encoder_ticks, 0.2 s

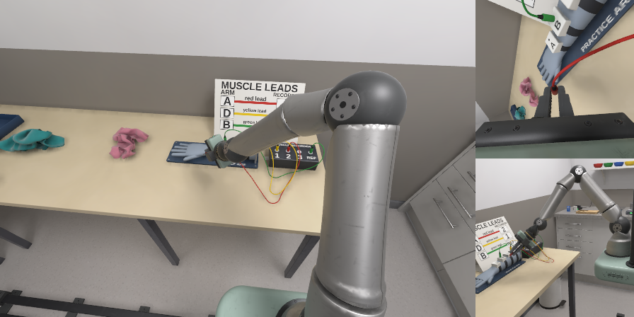R joints 4 35 39 117 8 -13 54, 560 326 147, 54 54 -65, -44 -48 -76, 11. Torso joints 506. Base. Head 6 47. Camera 12 158 717, 68 7 -73, 10 -99 0
2097,2448,2487,3379,2139,1900,2667,11,506,0,0,2048,2114,2583

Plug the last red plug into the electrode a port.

1954,2406,2337,3357,2199,1901,2606,0,506,0,0,2048,2114,2583
